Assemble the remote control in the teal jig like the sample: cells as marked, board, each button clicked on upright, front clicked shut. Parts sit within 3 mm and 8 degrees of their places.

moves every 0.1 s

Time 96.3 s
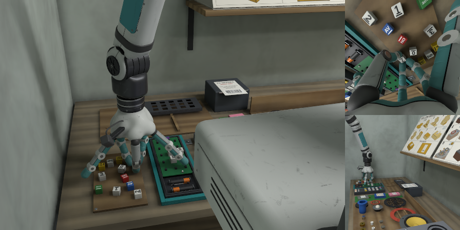C527 R479610405500600500478500598016t500485648i613463629m510513647r491513647l388464629e516460368

Rt500504497i498500501m498498498r502497498l502501502
R501498499i497501503l505502504
R501490499i497501503l506502505
R504482499i499501501m499497499l505502504
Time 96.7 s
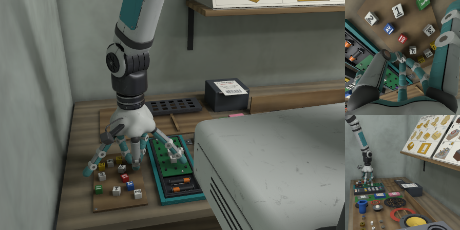C527 R479608405500600500478500598015t500486647i609465633m509513646r491513647l392465633e517459367

R515477501503500501500
R527477503505501502500t500503499i499500501l503501502
R536486504506501501500
R537499505506500501500
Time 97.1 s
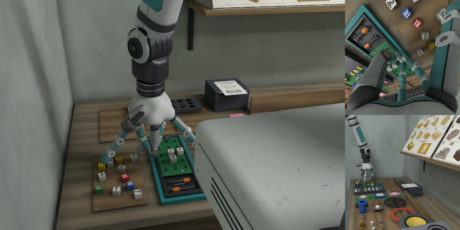C527 R489601406498600506479493598015t500485647i608465633m510513647r491513647l396466636e525450364

R525509503504500501500
R512512501
R504508500
hold
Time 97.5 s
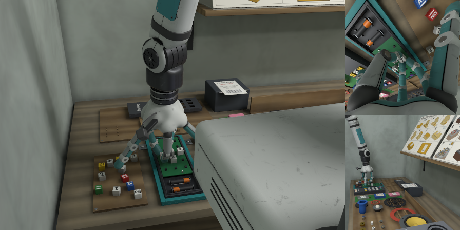C527 R495605408497599510479490597015t500485647i608465634m510513647r491513647l396467636e526451367

hold
hold
R501499499
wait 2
R501501499500501500500
R501503498500503499500
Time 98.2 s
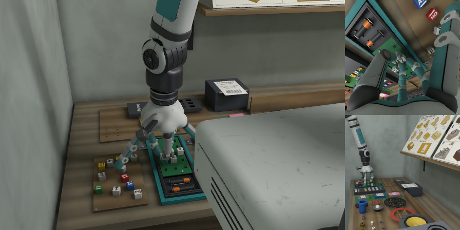C527 R496605407498599510480490597015t500485647i608465634m510513647r491513647l396467636e526451367

R501503498
R501502499
R501502500
R501502500
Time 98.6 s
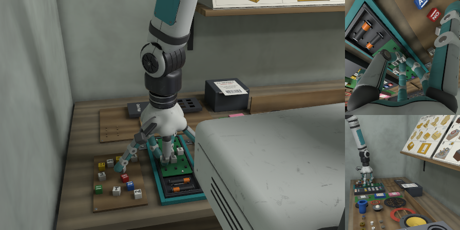C527 R496607407499600510482490598015t500485647i608465634m510513647r491513647l396467636e525452367

hold
hold
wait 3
Rt500502499m499499499r500499499
Rt500501500m500499500r500499500
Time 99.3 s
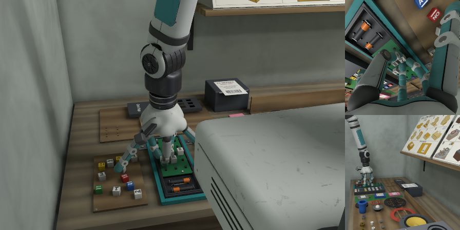C527 R496607407499600510482490598015t500485647i608465634m510513647r491513647l396467636e525453368

Rt500499500m500501500r500501500
Rm501501500r500501500
Rt500499500r499501500
Rt500498500m501501500r499501500
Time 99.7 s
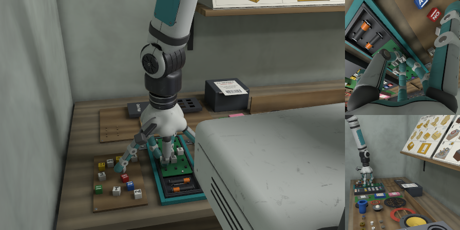C527 R496607407499600510482490598018t500484647i608465634m510514647r490514647l396467636e525453368

Rm501501500r499501500
Rt500498500i502500499l497499498
Ri503499497l494498496
Rt500500499i504499496l494498495
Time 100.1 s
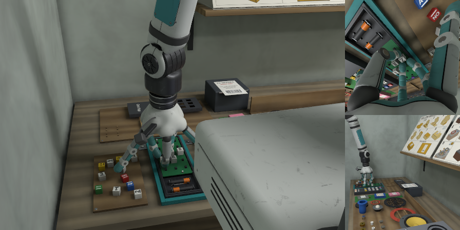C527 R496607407499600510482490598021t500482647i608465633m511515647r490515647l393466634e525453368

Rl495498496
R501497499r500499500
R501494499l498499498
R501491500
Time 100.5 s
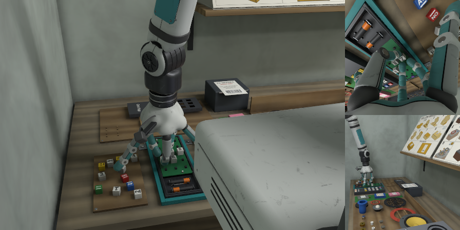C527 R495606407499600510482490598020t500482646i608465633m511515647r489514647l388464630e525452367

R502491500
R502495499l497499497
hold
hold
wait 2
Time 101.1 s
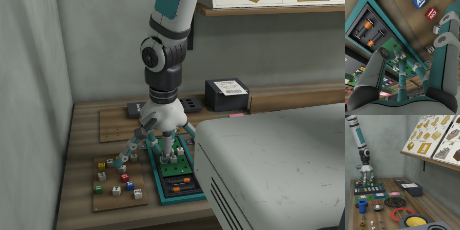C527 R496604407499600510482490598020t500482646i608465633m511515647r489514647l388464630e526451366

R499498507500500501500
R497498514499500501500
R498500511
R501503503
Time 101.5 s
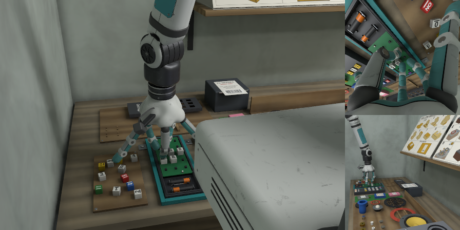C527 R494604411498600509482491598020t500482646i608465633m511515647r489514647l388464630e527452368

R501505499
R501507499
R501506500t500497502
hold
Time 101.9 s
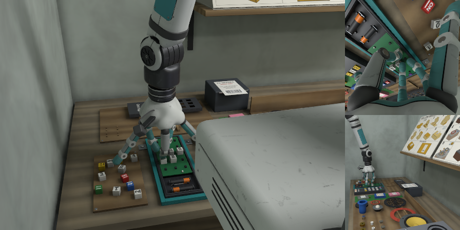C527 R494605411498600508482491598018t500486644i608465633m511515647r489514647l388464630e526453369

Rt500495504
Rt500494504
R501504501t500491504m500501500r499501500
R501499501t500490504
R501494500t500490505
